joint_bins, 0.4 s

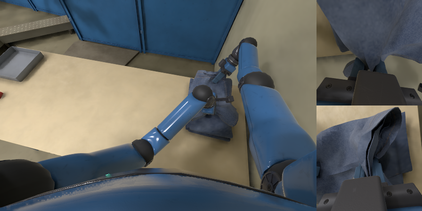R joints 19 61 23 21 -104 -90, 647 -330 971, -20 44 -87, 92 -23 -32, 16. L joints -49 28 84 12 -82 123, 452 -283 972, 17 -50 -85, 92 -22 31, 23. Torso joints 718. Base. Head 0 60. Camera 98 -1 1627, 50 0 -87, 0 -100 0

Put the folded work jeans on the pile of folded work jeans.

128 128 129 128 127 128 25 128 128 128 128 128 128 46 98 128 128 128 128 128
